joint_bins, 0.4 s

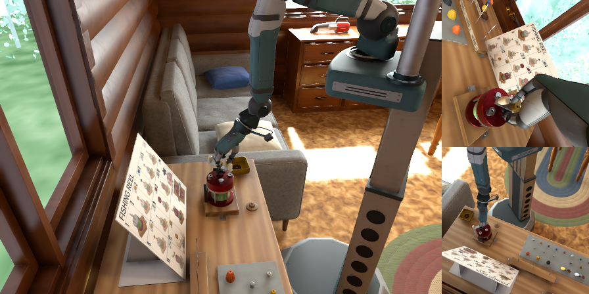R joints -44 64 116 -40 -22, 403 330 177, 21 -11 -97, 48 88 0, 12, tips 15 28 124, 16 67 125, 6 44 73. Torso joints 939. Base. Camera -71 1126 839, 44 -72 -54, -86 -51 -1

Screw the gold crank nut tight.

134 131 111 142 128 31 128 128 128 127 127 128 128 128 129 128 128 128 128
